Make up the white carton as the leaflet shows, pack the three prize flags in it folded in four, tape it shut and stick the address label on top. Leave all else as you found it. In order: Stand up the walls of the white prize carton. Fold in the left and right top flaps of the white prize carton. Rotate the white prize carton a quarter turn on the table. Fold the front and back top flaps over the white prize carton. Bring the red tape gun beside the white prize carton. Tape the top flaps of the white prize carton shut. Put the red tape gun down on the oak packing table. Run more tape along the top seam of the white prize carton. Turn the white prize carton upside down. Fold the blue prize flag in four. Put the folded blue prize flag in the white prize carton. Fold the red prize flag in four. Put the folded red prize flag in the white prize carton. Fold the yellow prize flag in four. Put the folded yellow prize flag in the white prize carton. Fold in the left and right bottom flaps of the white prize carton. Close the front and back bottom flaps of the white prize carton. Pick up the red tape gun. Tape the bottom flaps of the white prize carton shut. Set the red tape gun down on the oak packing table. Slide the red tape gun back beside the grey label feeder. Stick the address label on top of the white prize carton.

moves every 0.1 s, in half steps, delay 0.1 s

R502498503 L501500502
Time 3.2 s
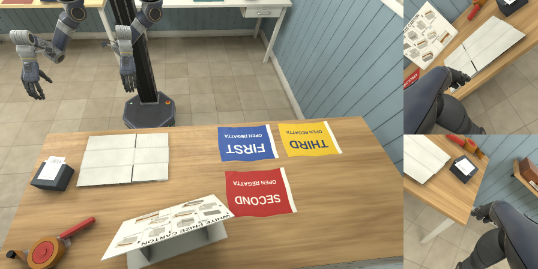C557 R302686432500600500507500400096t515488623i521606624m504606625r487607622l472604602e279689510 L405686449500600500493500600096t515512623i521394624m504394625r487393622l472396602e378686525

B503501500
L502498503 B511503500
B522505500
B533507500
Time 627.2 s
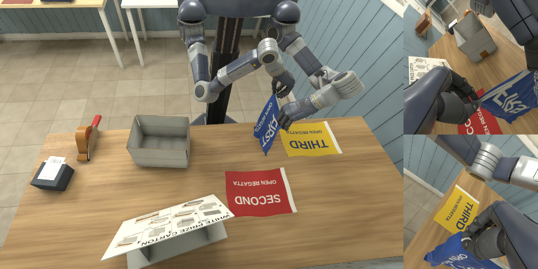C557 R586653406500600501600500507000t514537625i521551626m503553626r488547622l472549609e507656406 L586655366500600500600500507000t516455622i521442625m504446624r487448621l472446610e638646422

R511542504 L524536505
R490544503 L501542502
R470542500 L477542500
R459538499 L460540500e489518498
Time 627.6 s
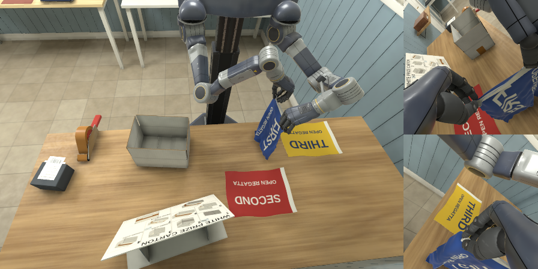C557 R588662407499600501600501507000t514537625i521551626m503553626r488547622l472549609e506662409 L591663367499600500600501507000t517455622i521442625m504446624r487448621l472446610e640651426

R456536498e457532513 L454536500
R457534500 L456532498500500500500
R457532500 L456532498
R457532500 L457534500
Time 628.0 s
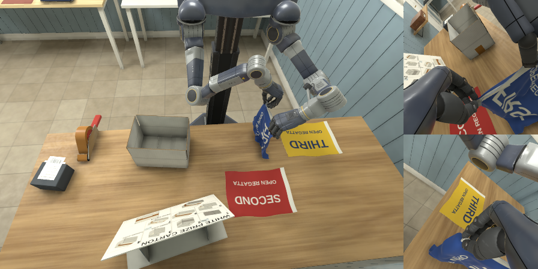C557 R579670406500600500600500507000t514537625i521551626m503553626r488547622l472549609e497669412 L582671366500600500600500507000t516455622i521442625m504446624r487448621l472446610e637656425

R454532500 L454532500
R454534500 L454532500
R454534500 L454532500
R456532498 L456532498
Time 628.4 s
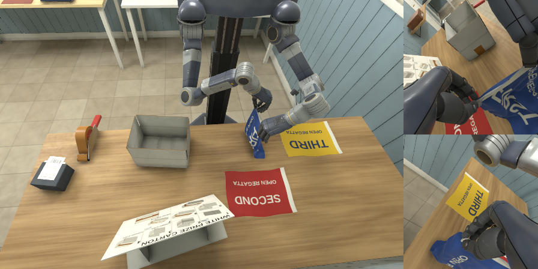C557 R570678406500600501600500507000t514537625i521551626m503553626r488547622l472549609e489677418 L572679365500600500600500507000t516455622i521442625m504446624r487448621l472446610e632660424

R456532498 L456532498
R457532500 L456532498
R457532500 L454532500e481506492
R456532498 L457532500
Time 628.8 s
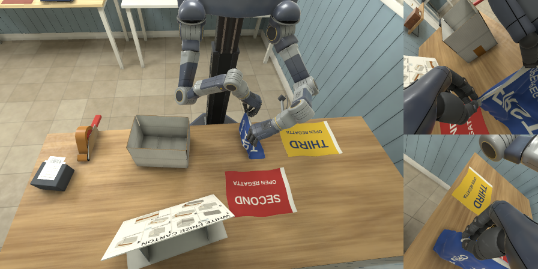C557 R560685405500600500600500507000t514537625i521551626m503553626r488547622l472549609e482683426 L563687365500600501600500507000t516455622i521442625m504446624r487448621l472446610e627663423

R456532498 L459532499
R457534500 L456532498
R457534500 L454532500
R460530500 L460530500
